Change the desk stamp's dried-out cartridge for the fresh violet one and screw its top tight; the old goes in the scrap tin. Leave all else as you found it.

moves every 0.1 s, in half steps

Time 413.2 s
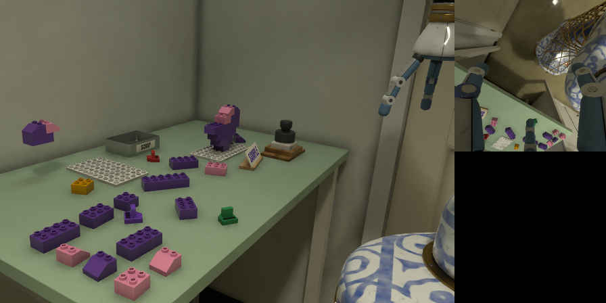C517 R591529421500600500458499409142t500418647i571541647m429541647e591437345

hold
B501497500
B504488500
B509476500
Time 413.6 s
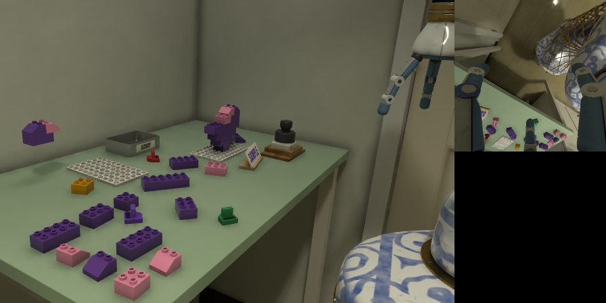C517 R591529424500600500458500409142t500418647i571541647m429541647e591437347

B514463500
B518454500
B520447500
B522442500
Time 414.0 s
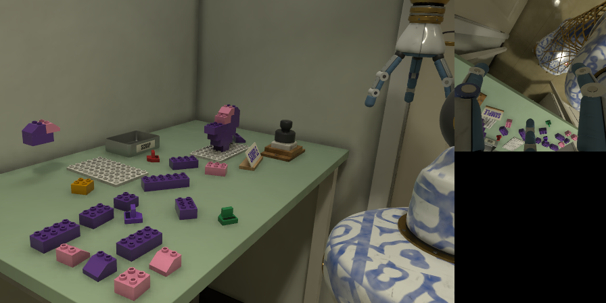C517 R593529446500600500458500409142t500418647i571541647m429541647e592437367

B523438500
B523438501
B522442501
B519448500
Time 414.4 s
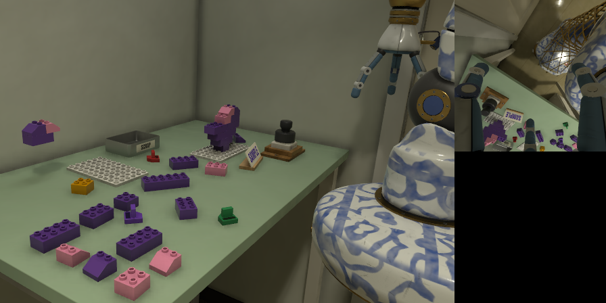C517 R595529473500600499458499409142t500418647i571541647m429541647e594437394

B516455500
B513465500
B509477500
B504489500
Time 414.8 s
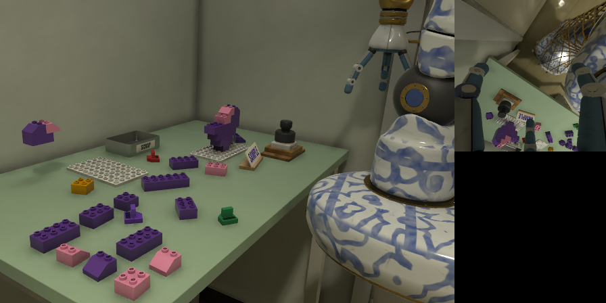C517 R596529487500600499458499409142t500418647i571541647m429541647e596437410

hold
hold
hold
hold
hold
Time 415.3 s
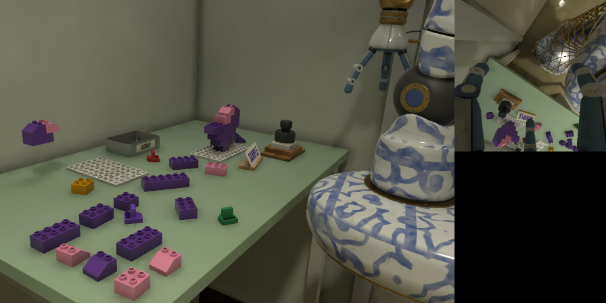C517 R596529487500600500458499409142t500418647i571541647m429541647e596437411

R491502504500526500500t500502500i499499500m501499500
R481504511500554500500t500507500i494497500m506497500
R470506516500584500500t500512500i490494500m510494500
R463506520500604500500t500511500i490495500m509495500
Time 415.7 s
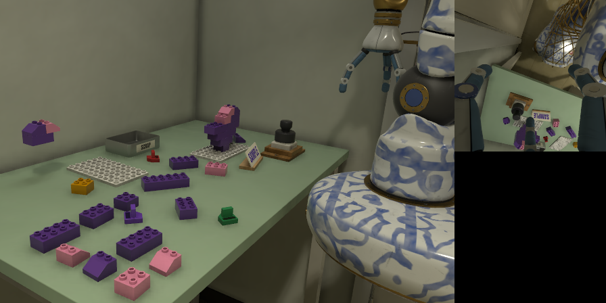C517 R592530489500600499429499429132t500426647i564537647m436537647e593437413

R459508521500614500500t500508499i491495499m509495499
R457508522500616500500t500506500i491495500m509495500
R459508521501618502500t500505500i491494500m509495500
R459508521501618502500t500506500i490494500m510494500
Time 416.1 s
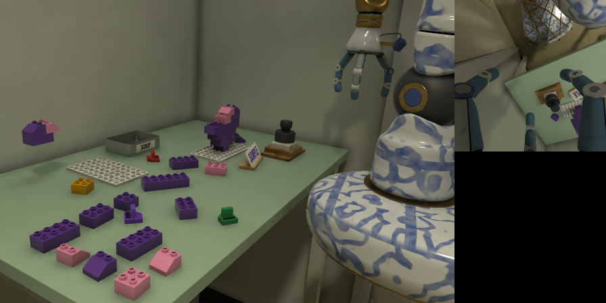C517 R584532493500600499400500506108t500436647i553531647m447531647e588437419

R459506521501618502500t500507500i490494500m510494500
R457508522500618500500t500508500i490494500m510494500
R460508523500618500500t500508500i491495500m510495500
R460508523501616502500t500508500i496498500m504498500
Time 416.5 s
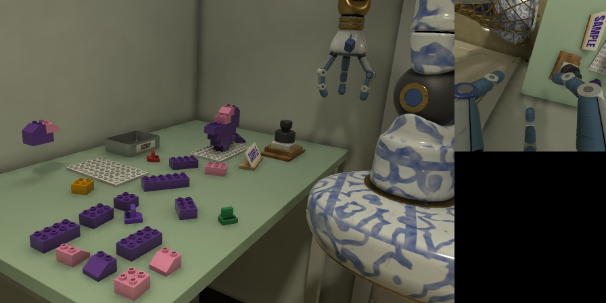C517 R575533498500600499439501579083t500445647i541523647m459524647e584437424

R459508521501618502500t500508500i496498500m504498500
R459508521501618502500t500508500i498499500
R459508521500618500500t500505500
R459508521500618500500t500501500
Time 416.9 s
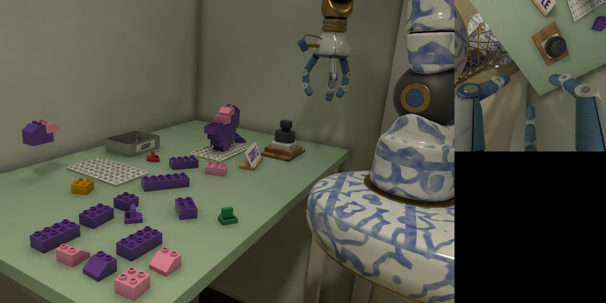C517 R566535502500600499520501598072t500455647i538522647m462522647e578438429

R459508521503618501500t500505499i493496498m507496498
R459506521503616501500t500502500i499500500m500499500
R459506521501616502500
R459508521501618502500m497502501
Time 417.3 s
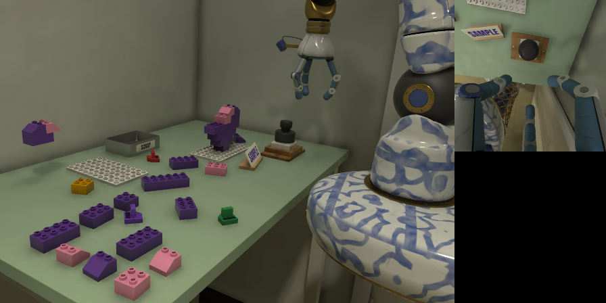C517 R557537506500600499587500550068t500457647i536521647m464520647e572440434

R459508521501618502500
R460510520501618502500i501500500
R465518519501618502500
R470528516500616500500
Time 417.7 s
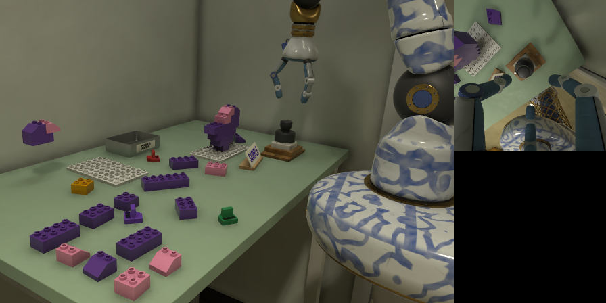C517 R549540511500600500594500467070t500457647i537522647m463522647e564443438

R478544510500616500500
R486556507502612499500
R494554502503592501500
R498544501501568502500
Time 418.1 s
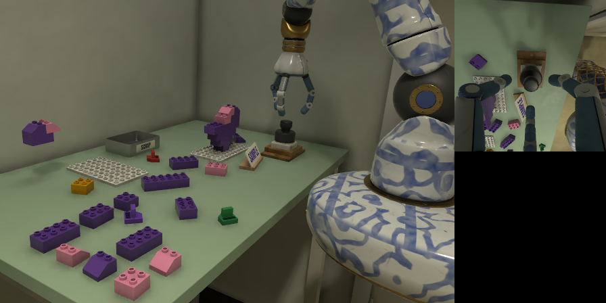C517 R546549512500600500550499413070t500457647i537521647m463522647e554448441

R500524500501538502500
hold
hold
hold
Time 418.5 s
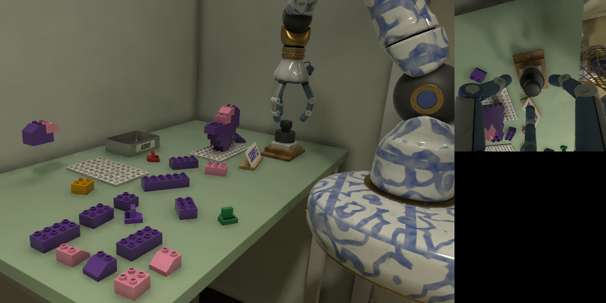C517 R546553512500600500528500404070t500457647i537521647m463522647e552449442

R499512491
R496526483
R497542488
R498552497
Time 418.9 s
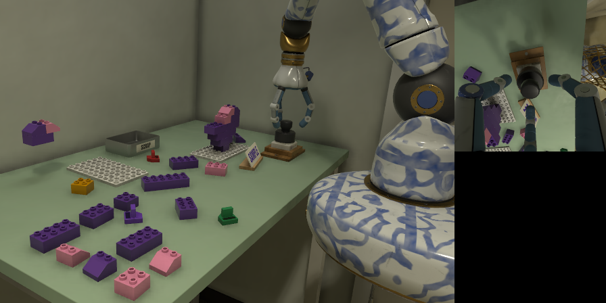C517 R545558510500600500528500404070t500457647i537521647m463522647e551450442

R498550501
R500538500
R501520497
hold
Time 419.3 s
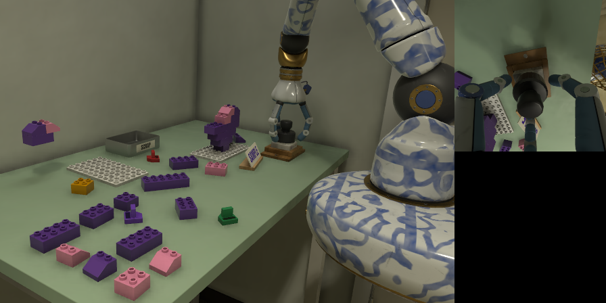C517 R545566510500600500528500404070t500457647i537521647m463522647e548453446

hold
hold
Rt500503500i497498500m503498500
Rt500509500i493496500m507495500
Rt500503500i498499500m502499500
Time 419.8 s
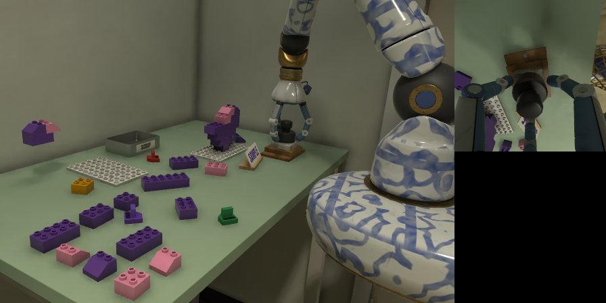C517 R545566510500600500528500404060t500462647i533519647m467519647e548453446

Rt500512497i485491495m515491495
Rt500503500i498499500m503499500
Rt500501500i499499500m502499500
Rt500517495i480488492m518490493
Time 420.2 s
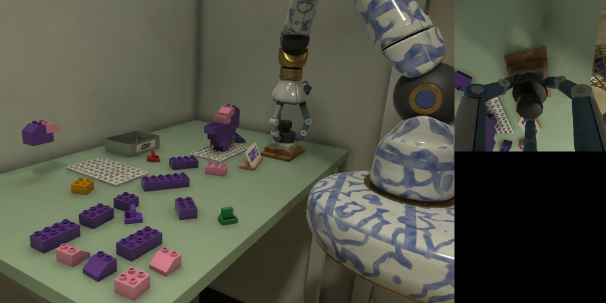C517 R545566510500600500528500404052t500464646i530518646m472516646e548453446

Rt500532486i463478478m536479478
Rt500537481i458475470m540477471
R500500500t500533484i461476474m536479475
Rt500530486i464478478m533480479
Rt500528488i466478480m531481481
Rt500527489i467479481m530482482
Rt500526489i468479482m530482483
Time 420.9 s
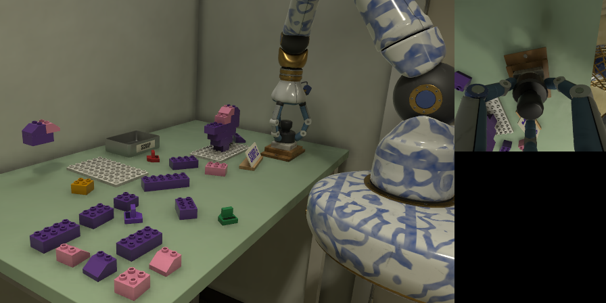C517 R545566510500600500528500404048t500467646i528517646m474515645e548453446

R500500500500496500500m529483483
R500500500500474500500i469479482
R500500500500448500500t500525490m529483484
R500500500500420500500
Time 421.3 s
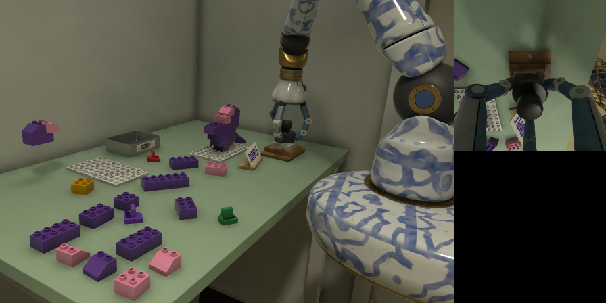C517 R546566510500600500551500414048t500467646i527519645m473514645e549452447

R498498501500400500500i471477483m531485484
R498498501499390498500
R498500501499388498500
R498500501500388500500
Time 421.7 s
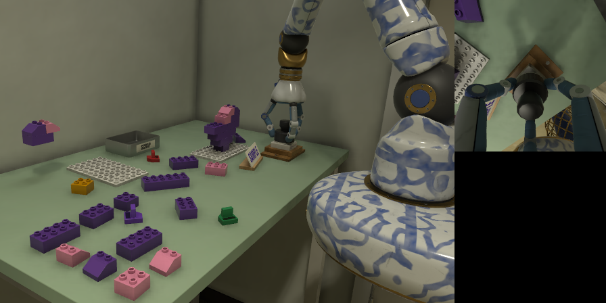C517 R545566510501600500597499475048t500467646i528518646m474515645e554451449

R500500500501388502500i471478483m529484484
R498500501500390500500
R498500501500390500500
R497500499500390500500
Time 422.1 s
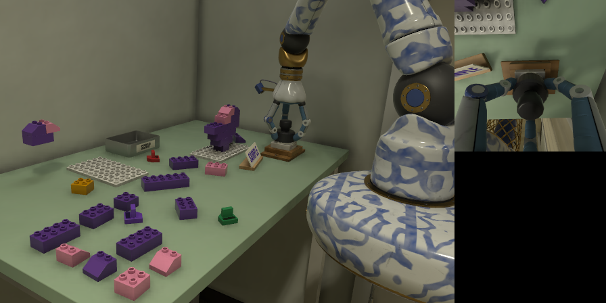C517 R546566510500600500585500553048t500467646i528518646m474515645e560450451

R497500499500390500500
R497500499500390500500
R497500499500390500500
R497500499499388498500
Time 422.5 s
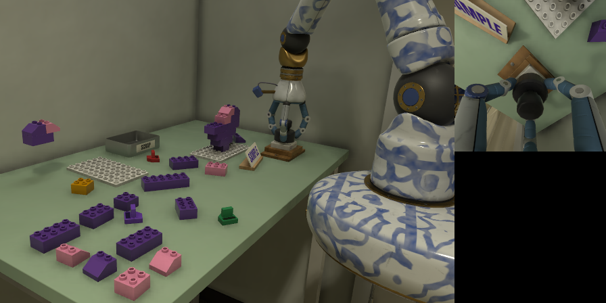C517 R546566510500600501521499598048t500467646i528518646m474515645e565449452

R497500499499388498500t500524490i472477483m529485484
R499500498498390501500
R499500498498390501500
R498500497499390498500
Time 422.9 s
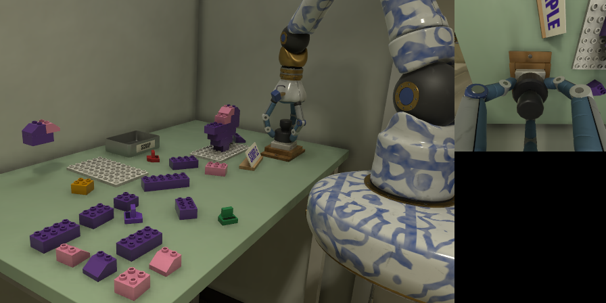C517 R545566511500600500444500583048t500467646i528517646m474516645e569449454

R498500497499390498500t500525489i470477482m529484484
R501500497499390498500e529502514
R501500497497390499500
R501500497497390499500t500527489m530484483
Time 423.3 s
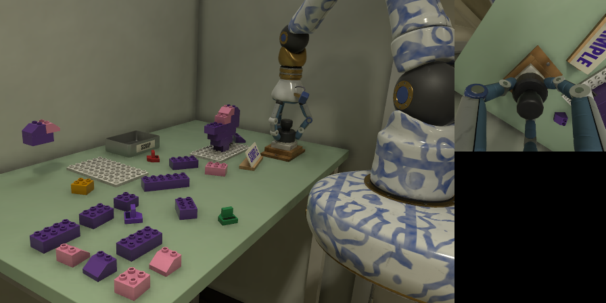C517 R545566510500600500404500527048t500466645i528517646m474515645e574449457

R501500497500390500500
R501500497500390500500
R502500499499388498500
R502502499499388498500
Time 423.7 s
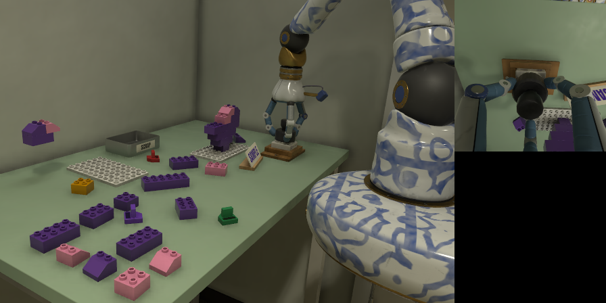C517 R545566510500600500419500441048t500467646i529517646m475515645e579450459

R502500499499390498500i469477481
R502500499499390498500
R503500501499390498500
R503500501500390500500
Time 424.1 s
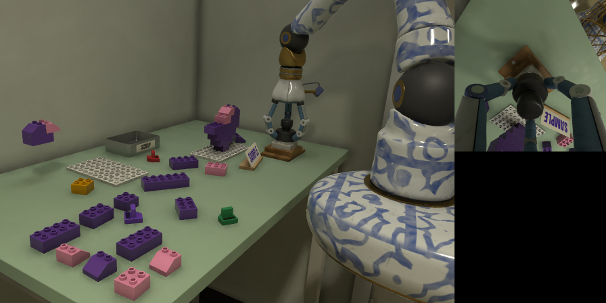C517 R545566510500600500486500401048t500467646i529517646m475515645e584451461

R501500502500394500500
R501500502500410500500
R501500502500430500500e524510510
R501500502500460500500
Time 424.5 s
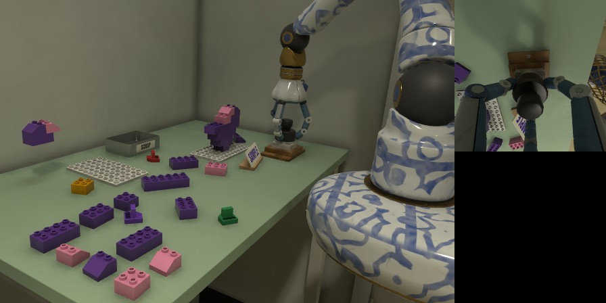C517 R545566510500600500545500411048t500467646i529516646m475516645e590453464

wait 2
Rt500521492i475482487m523487489
Rt500507498i491493497m508495497
Rt500499500i500500501m500500501
Rt500499500i501500500m499500500
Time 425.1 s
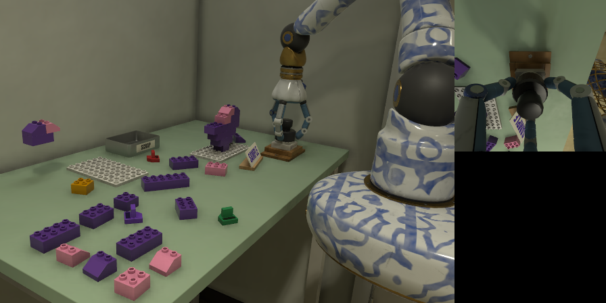C517 R545565510500600499547500412052t500465646i530518646m473516646e591453464

Rt500499500i501500500m499501500
Rt500498500i502500500
Rt500494500i505502500m495503500
Rt500494500i506503500m492504500
Rt500497500
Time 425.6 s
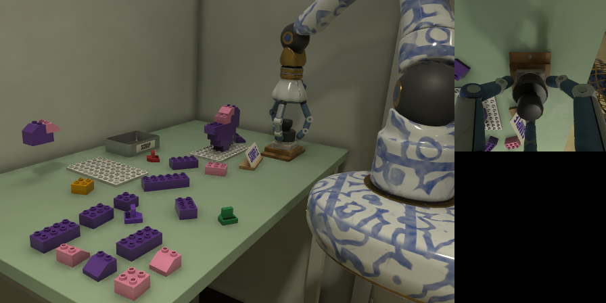C517 R545566510500600500547500411062t500459646i534519646m468519646e590453464

Rt500499501m496502501
hold
hold
R500498500500504500500
R500498500500526500500
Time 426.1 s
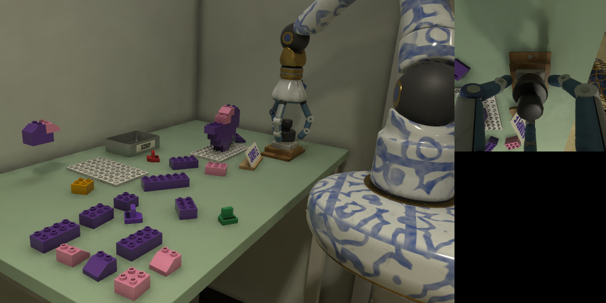C517 R545565510500600500546500411068t500458647i536521646m463521647e590453464

R500500500500552500500
R500500500500578500500
R499500498500598500500
R499498498501608502500
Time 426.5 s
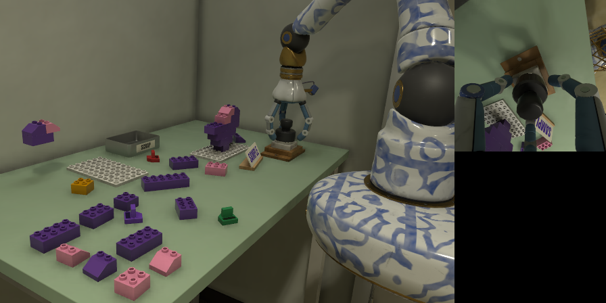C517 R545566510500600500495500400068t500458647i536521646m463521647e586452462

R500500500501610502500
R500500500500610500500
R500500500500610500500
R500498500500610500500
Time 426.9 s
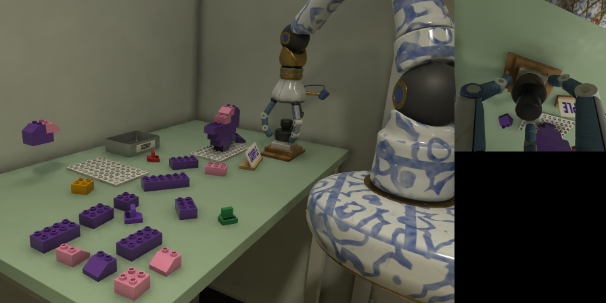C517 R545566510500600500424500435068t500458647i536521646m463521647e580450459

R500498500500610500500
R498500501500610500500
R500500500500610500500
R500500500500610500500
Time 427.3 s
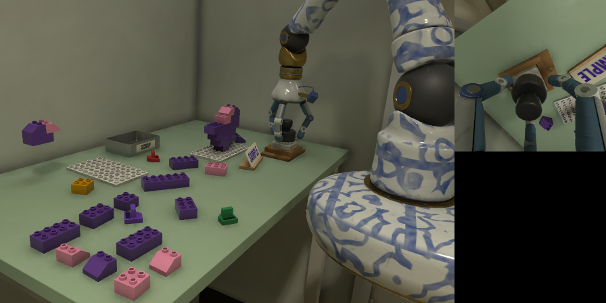C517 R545566510500600500400500509068t500458647i536521646m463521647e575449457

R499500498501610502500
R500500500501610502500
R500498500500610500500
R500498500500608500500
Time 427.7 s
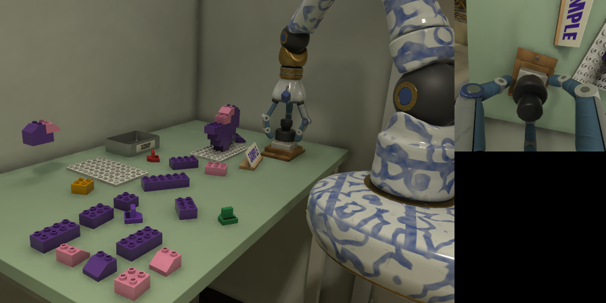C517 R545566510500600500438500578068t500458647i536521646m463521647e570449454

R500500500500608500500
R500500500501610502500e487500495
R500500500501610502500
R502500499500610500500
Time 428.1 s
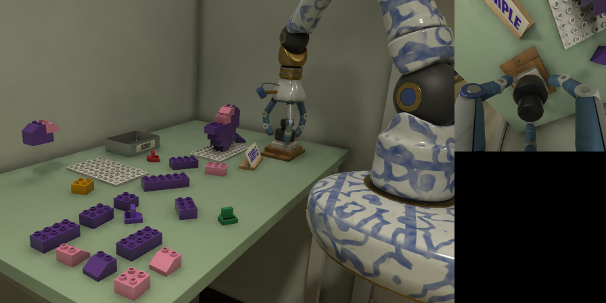C517 R545566510500600500512500599068t500458647i536521646m463521647e566449453

R499500498500610500500
R500500500500610500500
R500500500501610502500
R500500500501610502500
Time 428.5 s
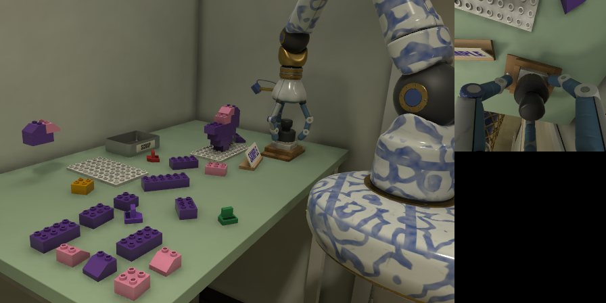C517 R545566510500600500580500560068t500458647i536521646m463521647e561449451

R499500498500610500500
R500500500500610500500
R500500500500610500500
R500498500500610500500
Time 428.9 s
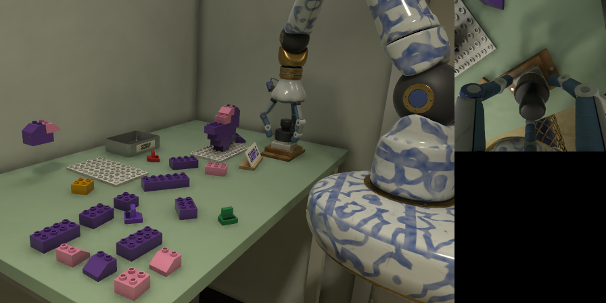C517 R545566510500600500599500484068t500458647i536521646m463521647e556450449

R500498500500610500500
R499500498500610500500
R499500498500606500500
R500500500500590500500
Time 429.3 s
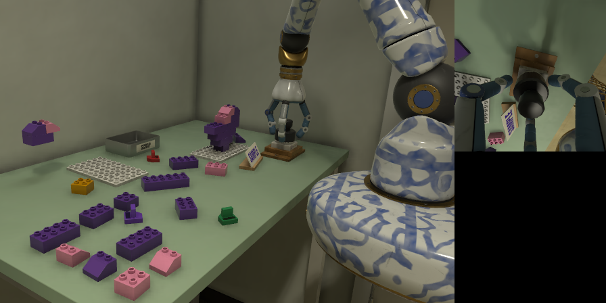C517 R545565510500600500558500418068t500458647i536521646m463521647e550452446

R500500500500568500500e487504495
R500500500500538500500
R500500500500514500500
hold
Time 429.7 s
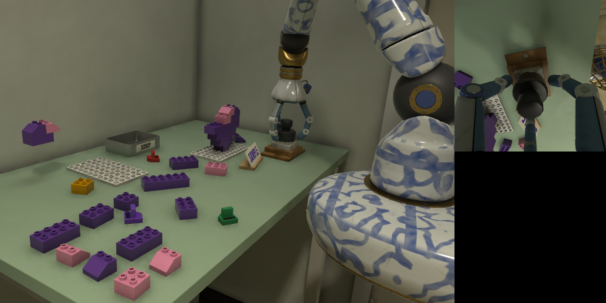C517 R545565510500600500528500404068t500458647i536521646m463521647e548453446

hold
Rt500503500i498499501m502498500
Rt500505500i493496501m507495500
Rt500505500i491495500m509495500
Rt500505500i495497500m505497500
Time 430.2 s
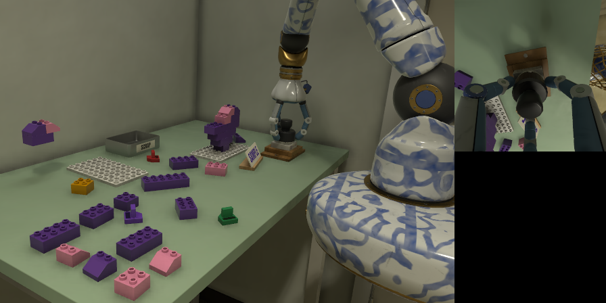C517 R545565510500600500529500404055t500463647i531518647m470517647e548453446

Rt500505500i500500499m504498500
Rt500508498i490494497m509495497
Rt500520492i473484487m525486488
Rt500531486i461477476m536479477
Rt500527488i464479479m533481480
Rt500525489i467481482m531482482
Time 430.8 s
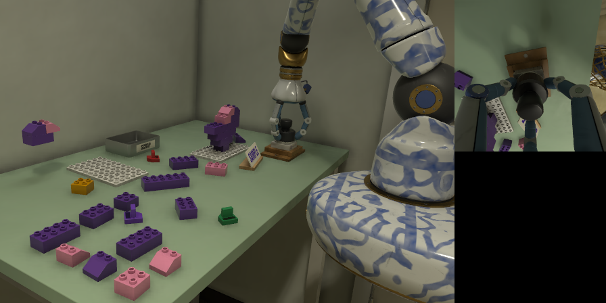C517 R545566510500600500529500404049t500467646i528517646m473516646e548453446

Rt500524490i469482484m529483484
R500500500t500523491i470482485m528484485
Rt500522491
Ri471482485
R500500500500496500500t500522492
R500500500500476500500
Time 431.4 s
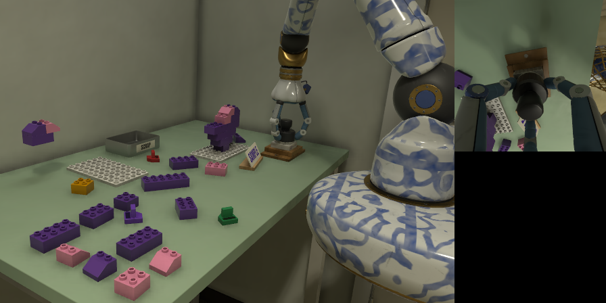C517 R545566510500600500532500405049t500467646i528517646m473516646e548453446

R502498499500450500500
R500498500500420500500
R500498500500400500500
R500498500500392500500
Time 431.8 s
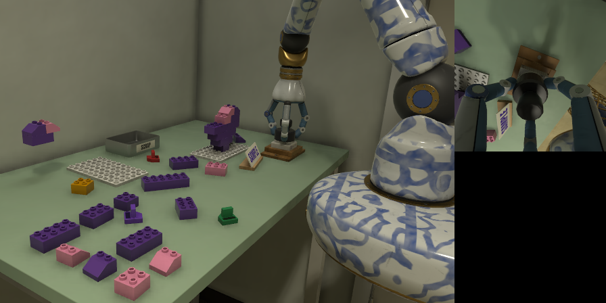C517 R545566510500600500580500440049t500467646i528517646m473516646e552451447

R500500500500390500500
R498498501500390500500m527485486
R498498501500390500500
R500500500500390500500
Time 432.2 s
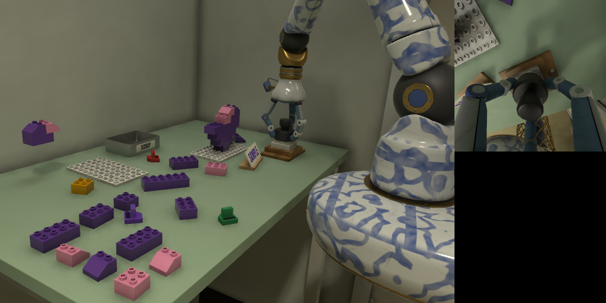C517 R546566510500600500599500516049t500467646i528517646m473516646e557450449

R500500500500390500500
R498498501500390500500
R497498499500390500500
R499500498500390500500t500521492i472482486
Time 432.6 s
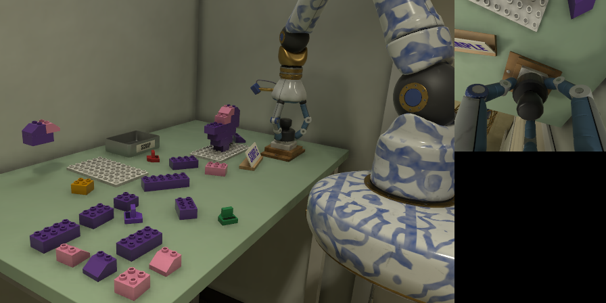C517 R546565510501600500557499582049t500467646i528518646m473516646e562449451

R499500498498390501500
R498500501498390501500
R499500498500390500500e529500511
R499500498500390500500
